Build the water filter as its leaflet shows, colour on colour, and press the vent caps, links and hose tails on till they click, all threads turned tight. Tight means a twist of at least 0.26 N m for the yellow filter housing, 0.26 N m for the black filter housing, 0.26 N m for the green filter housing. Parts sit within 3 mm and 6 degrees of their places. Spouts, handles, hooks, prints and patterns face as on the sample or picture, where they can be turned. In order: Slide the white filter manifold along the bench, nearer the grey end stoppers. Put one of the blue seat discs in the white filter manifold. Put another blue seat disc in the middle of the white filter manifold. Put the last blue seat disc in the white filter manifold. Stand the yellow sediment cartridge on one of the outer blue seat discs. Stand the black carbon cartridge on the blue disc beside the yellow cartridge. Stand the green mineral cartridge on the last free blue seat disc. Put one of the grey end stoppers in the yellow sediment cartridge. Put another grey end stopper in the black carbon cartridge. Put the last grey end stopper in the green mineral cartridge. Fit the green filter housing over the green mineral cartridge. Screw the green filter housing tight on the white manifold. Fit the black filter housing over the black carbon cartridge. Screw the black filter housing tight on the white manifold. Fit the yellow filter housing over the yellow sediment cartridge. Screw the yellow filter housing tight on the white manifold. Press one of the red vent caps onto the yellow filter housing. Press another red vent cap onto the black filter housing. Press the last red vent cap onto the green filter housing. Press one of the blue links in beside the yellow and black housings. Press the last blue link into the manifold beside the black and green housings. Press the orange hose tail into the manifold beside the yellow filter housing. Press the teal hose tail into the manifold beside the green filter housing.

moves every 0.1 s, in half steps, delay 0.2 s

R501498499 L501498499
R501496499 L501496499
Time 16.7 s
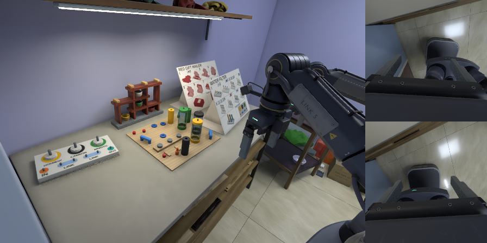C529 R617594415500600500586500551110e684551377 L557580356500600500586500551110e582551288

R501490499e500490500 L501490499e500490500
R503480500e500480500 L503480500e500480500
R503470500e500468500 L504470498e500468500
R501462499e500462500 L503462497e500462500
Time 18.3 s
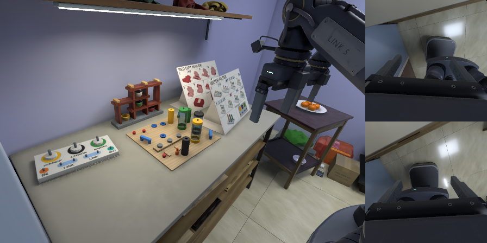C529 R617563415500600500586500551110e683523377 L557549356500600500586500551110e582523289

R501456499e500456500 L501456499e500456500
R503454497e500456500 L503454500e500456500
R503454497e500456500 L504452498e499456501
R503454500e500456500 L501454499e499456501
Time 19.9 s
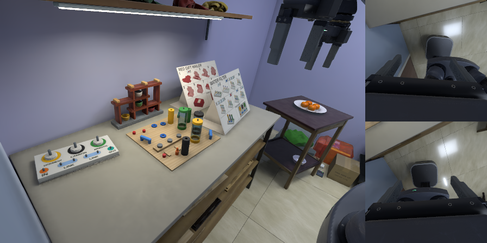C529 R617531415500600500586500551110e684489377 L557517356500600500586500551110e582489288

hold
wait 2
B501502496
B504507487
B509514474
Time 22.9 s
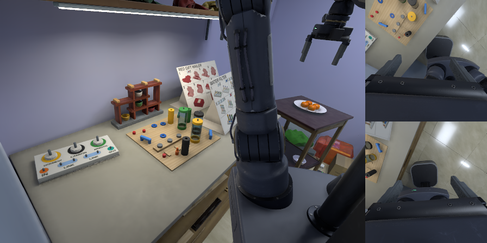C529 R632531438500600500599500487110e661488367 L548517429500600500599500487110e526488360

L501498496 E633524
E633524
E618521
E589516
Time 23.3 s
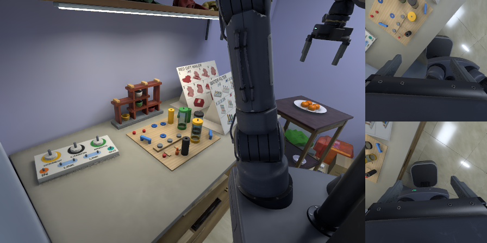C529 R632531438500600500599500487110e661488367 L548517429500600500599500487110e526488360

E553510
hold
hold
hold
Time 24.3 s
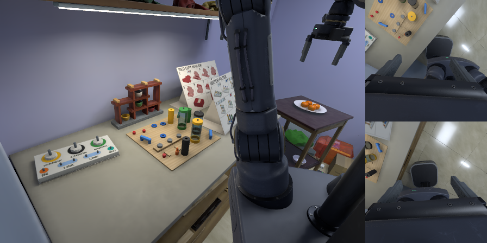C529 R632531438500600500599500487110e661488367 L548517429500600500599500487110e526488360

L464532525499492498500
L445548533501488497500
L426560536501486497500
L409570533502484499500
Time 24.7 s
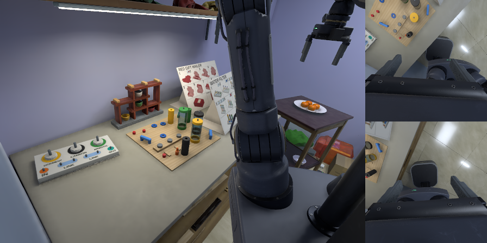C529 R632531438500600500599500487110e661488367 L541523434501600499600499492110e526489361

L394578526500482500500
L383582517500482500500
L384580504501482502500e488506508
L388574492502482503500e486506505
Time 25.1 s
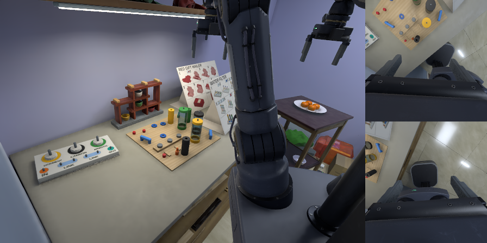C529 R632531438500600500599500487110e661488367 L523537440502600499600498503110e526489362

L404562483502484503500e489504502
L426548480501488504500e492502503
L449534482499492503500
L472518488
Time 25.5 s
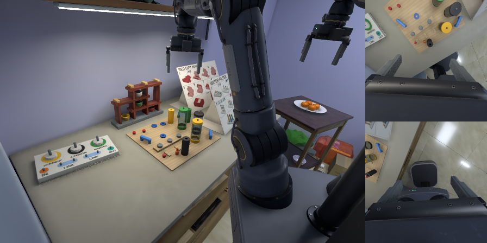C529 R632531438500600500599500487110e661489367 L500553438501600500599499515110e524490363

L491506494
L501498497501500502500
hold
hold
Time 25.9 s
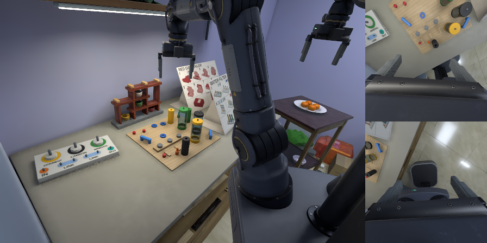C529 R632531438500600500599500487110e661488367 L495557436501600500599500517110e523490364

hold
hold
L502496496
L504496495
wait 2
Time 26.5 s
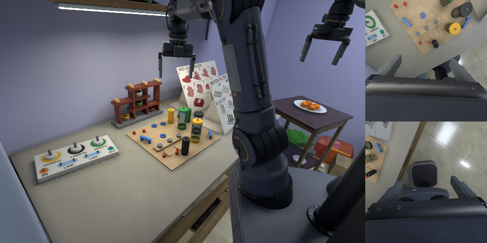C529 R632531438500600500599500487110e661488367 L495556436500600500599500517110e523490363

L501498497500498500460
L491504497503494501460
L477514494504490502460
L457528490506482501500
L439540488508474502460
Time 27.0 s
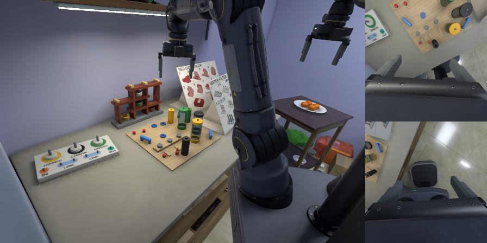C529 R632531438500600500599500487110e661488367 L494557436500600501598500520104e523490363

L424548489512468504460
L418552486512464507467
L415556485512462507500
L415558485512464507500
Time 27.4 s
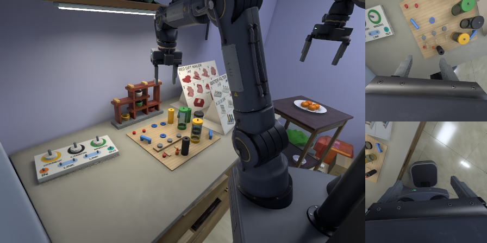C529 R632531438500600500599500487110e661488367 L482564435498600506594500535054e522491364

L415556485512464507500
L412556485510464508500
L412556485510464510500
L414554484510464510500
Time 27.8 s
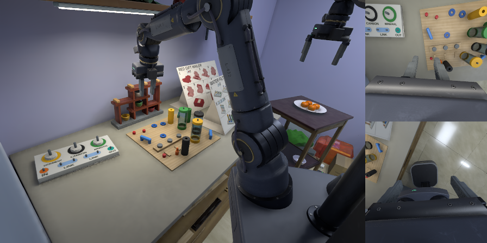C529 R632531438500600500599500487110e661488367 L464577432491599512581500559035e518493369

L414554484510464510500
L414556484508464512500
L414556484508464512500
L414556484508464512500
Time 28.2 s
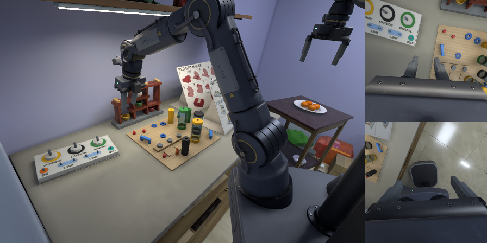C529 R632531438500600500599500487110e661488367 L445589429481597515563500578035e512498376

L413556482506462513500
L413556482503462512500
L413554482503464512500
L413556482505464514500
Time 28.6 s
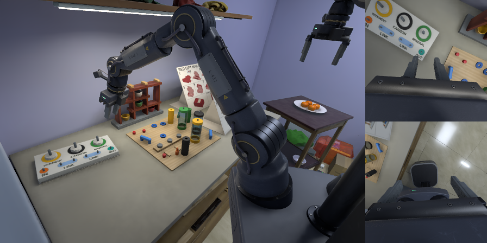C529 R632531438500600500599500487110e661488367 L427601426470595513540500592035e504507384

L412556480505464514500
L414556481502464513500
L424550481501468512500
L434544485501470512500
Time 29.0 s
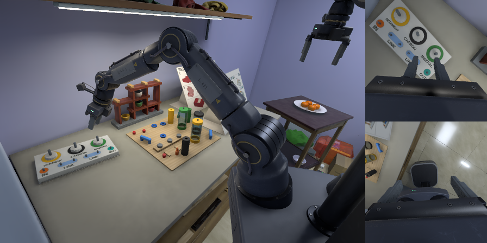C529 R632531438500600500599500487110e661488367 L408614422459591506514500599035e495522392

L445534487500476510500
L456528489500482507500
L469518490499486506500
L481510494501492504500
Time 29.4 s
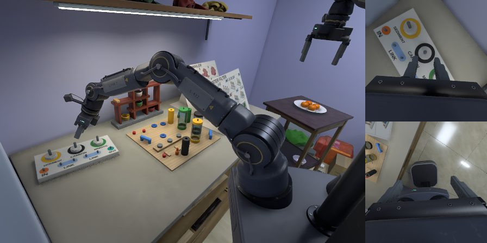C529 R632531438500600500599500487110e661488367 L393624419453588496493500600035e489539398

L492504498499496503500
hold
L502496499
hold
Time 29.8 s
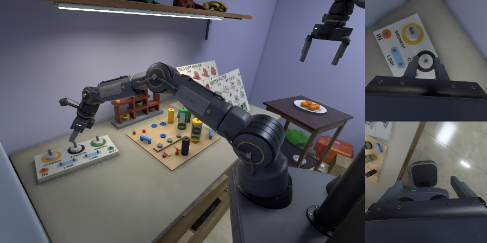C529 R632531438500600500599500487110e661488367 L388627418451587493486500599035e486547398

hold
hold
L502506499
L501516497
L501526497
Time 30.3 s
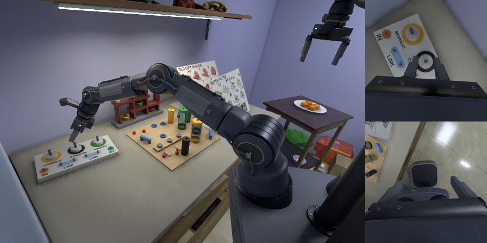C529 R632531438500600500599500487110e661488367 L388627418450587492486501599035e486547399

L501530497
L502528499
L502524499
L502518499
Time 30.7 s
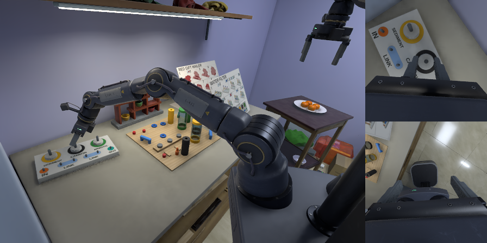C529 R632531438500600500599500487110e661488367 L388634418451587492486501599035e485552399

L501512497
L501506497
hold
hold
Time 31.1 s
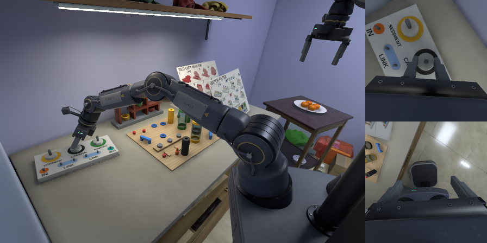C529 R632531438500600500599500487110e661488367 L388637418450587492486501599035e485554399

hold
L503496498503500501465
hold
L502498499500500500500
L502498499
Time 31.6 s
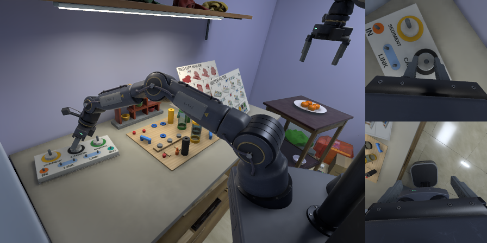C529 R632531438500600500599500487110e661488367 L388637418450587493485500599035e485554399

hold
hold
hold
hold
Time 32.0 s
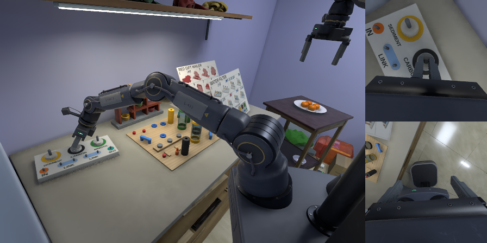C529 R632531438500600500599500487110e661488367 L388637418451587493486500599010e485554399

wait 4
L508498494
L518498488
L531498479
L549498469
L564498459
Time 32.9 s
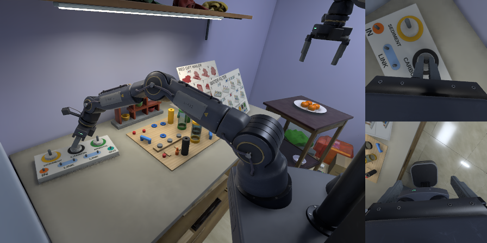C529 R632531438500600500599500487110e661488367 L388637418450586493486500599010e485553399

L568498454
L567500452
L564498449
L568500446
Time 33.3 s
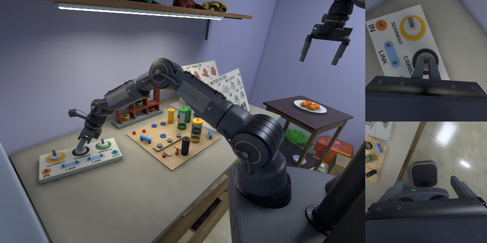C529 R632531438500600500599500486110e661488366 L395637415447585495489499599011e490542401

R505498494 L565500446
L560498447
L559498445
L557500449
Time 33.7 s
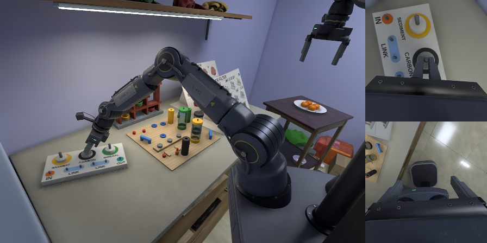C529 R632531438500600500599500487110e661488366 L405637410448585494488499599011e494534402

L560500447
L563500447
L562500448
L553500454
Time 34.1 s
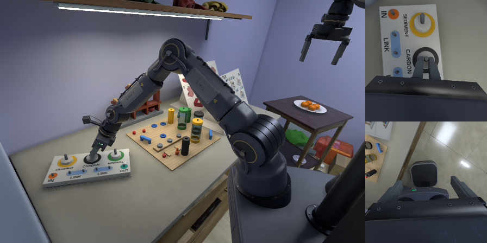C529 R632531438500600500599500487110e661488366 L413637405448585495489499599011e497528401

L540500463
L527500472
hold
hold
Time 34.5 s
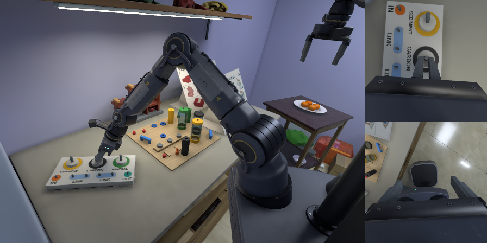C529 R632531438500600500599500487110e661488366 L421637399448585495489499599011e500524400

hold
hold
L515500483499496496525
hold
hold
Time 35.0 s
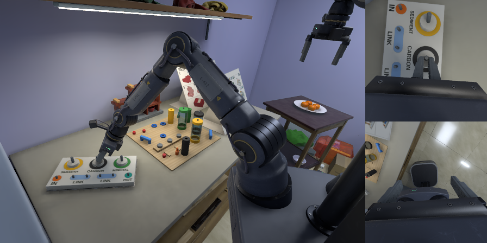C529 R632531438500600500599500487110e661488366 L422637399449586494488500599010e500524400

L511498488501496497500
hold
hold
hold
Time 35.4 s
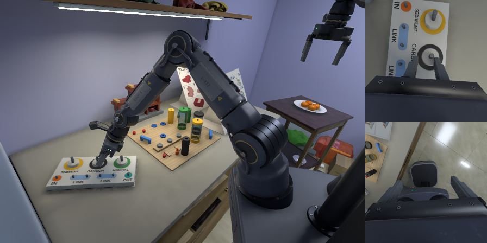C529 R633531438500600500599500487110e661488367 L423637396450586493486500599035e500523399

L502498499
L500490500
L498480501
L498466504
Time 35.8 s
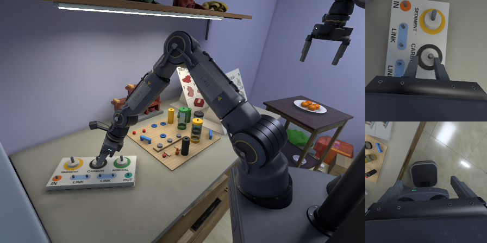C529 R632531438500600500599500487110e661488367 L423637397451587493486500599035e500523400

L496456505
L496456505
L497468502
L498480501
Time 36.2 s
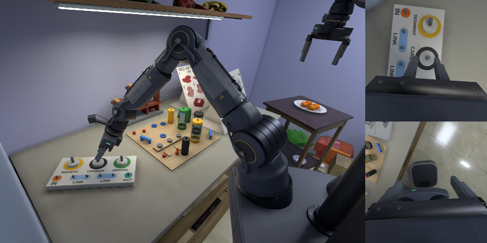C529 R632531438500600500599500487110e661488367 L422630398451587493486500599035e502520398

hold
hold
hold
L515498511501502497521
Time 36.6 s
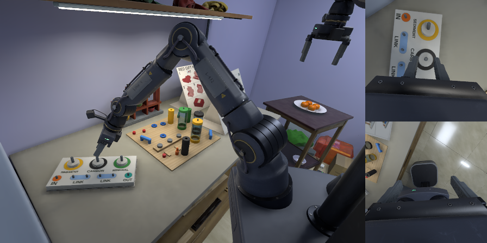C529 R632531438500600500599500487110e661488367 L422627398451587493486500599035e503517397

L529498529501506494500
L548500549502510492500
L565502567502512489500
L581504583501516487500
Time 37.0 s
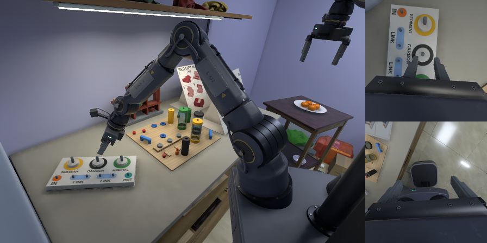C529 R632531438500600500599500487110e661488367 L427627404453588495489500599047e505516398

L591506590500518486500
L594506595500518483500
L593508594500518483500e525496515
L591508595500518483500
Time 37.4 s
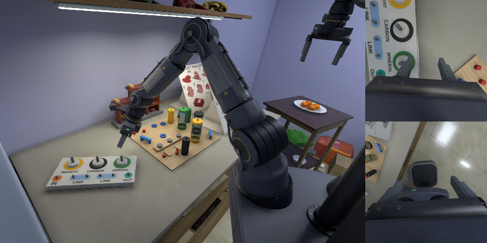C529 R632531438500600500599500487110e661488367 L443628421461592500500500600056e511514402

L590508593499518484500
L593512594498518482500
L592516592498518482500
L580520581500516486500
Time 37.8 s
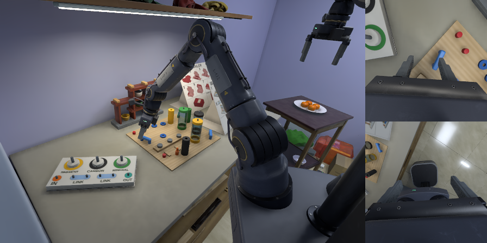C529 R632531438500600500599500487110e661488367 L462630441473596503513500599056e517514406

L570522571499514488500
L556526554498512489500
L544528540499508491500
L525528522499504496500
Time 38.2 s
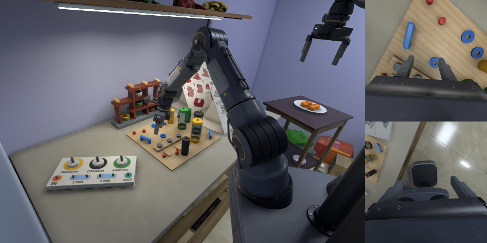C529 R632531438500600500599500487110e661488367 L478635458483599504524500597056e521519413

L511522509
L504512502
hold
hold
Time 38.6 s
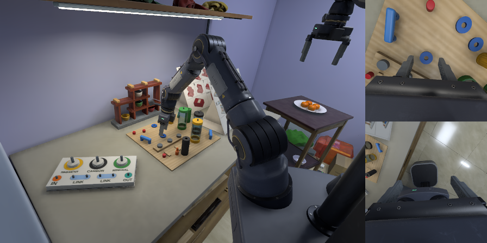C529 R632531438500600500599500487110e661488367 L482641462486599504527500596056e521524417

hold
L501512497
L501524497
L502528499
L503518501
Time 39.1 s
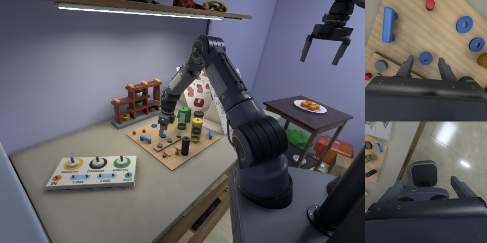C529 R632531438500600500599500487110e661488367 L482643462486599504527500596056e521525418

L503510498
L501502497
hold
hold
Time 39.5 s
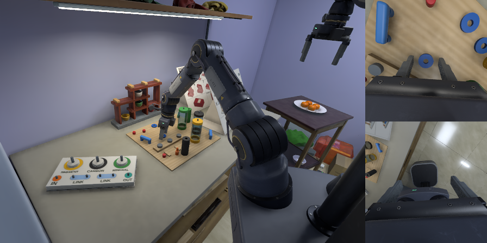C529 R632531438500600500599500487110e661488367 L482647462486599504527500596056e521528419

L501498497500502500473
hold
hold
hold
hold
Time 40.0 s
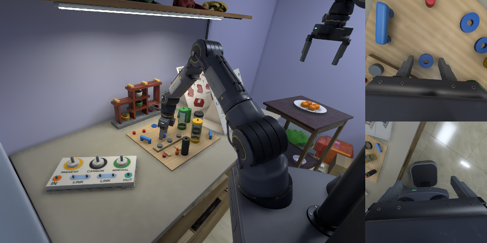C529 R632531438500600500599500487110e661488367 L482647462487599504528500596056e520528419

L502498499
hold
hold
L501490497502500499496
L498474497
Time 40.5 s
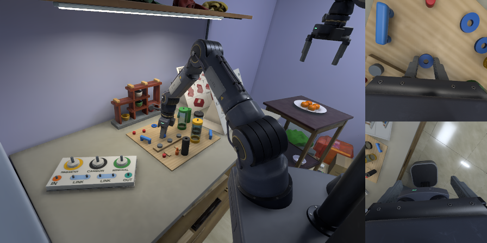C529 R632531438500600500599500487110e661488367 L482647462486599504528500596033e520528419

L485458486
L467450469
L442448450
L419452434
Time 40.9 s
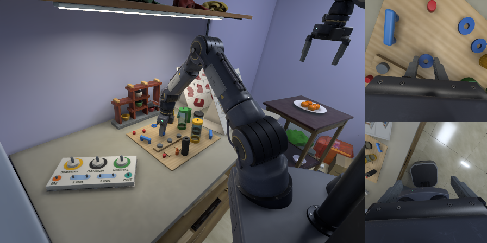C529 R632531438500600500599500487110e661488367 L480641461487599504528499596033e520525417

L407460423
L398466417
L398472417
L398476417
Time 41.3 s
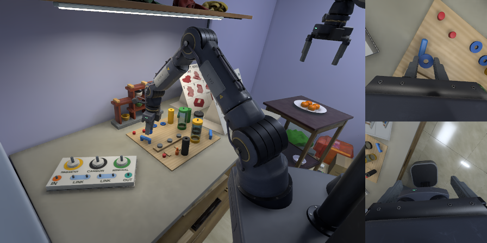C529 R632531438500600500599500487110e661488367 L463632447487599504528499596033e512519407

L398478417
L400482418
L396484416499500503500
L398486417
